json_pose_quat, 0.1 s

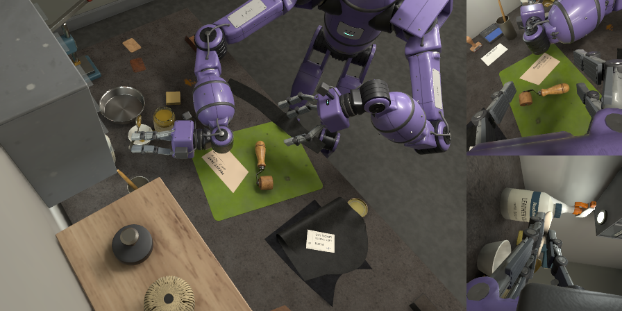R 761 -458 113, 39 -92 -7, -7 -10 99, 11. L 586 -63 208, 29 -74 -61, -93 -37 0, 100. Camera 1301 -9 1148, -50 -14 -85, -39 92 8
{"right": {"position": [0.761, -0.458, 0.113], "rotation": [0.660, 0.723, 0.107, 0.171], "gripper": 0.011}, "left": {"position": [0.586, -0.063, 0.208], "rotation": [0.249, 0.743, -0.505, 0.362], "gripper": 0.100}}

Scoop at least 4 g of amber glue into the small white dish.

{"right": {"position": [0.761, -0.459, 0.114], "rotation": [0.612, 0.766, 0.124, 0.154], "gripper": 0.000}, "left": {"position": [0.586, -0.062, 0.209]}}
